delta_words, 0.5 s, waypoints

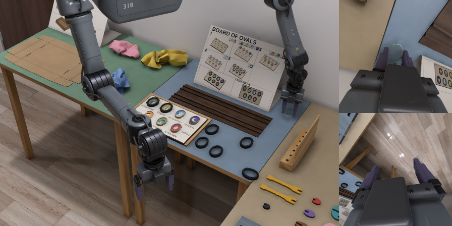R -49 1114 973, 0 100 0, -90 0 -43, 94. L 546 1317 1626, 0 100 0, -93 0 36, 39. Base. Camera 1361, 0 63 77, 100 0 0

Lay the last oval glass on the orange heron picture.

R right 0 L left 98 up 18 near 86 cw 5 close 6 B500500500
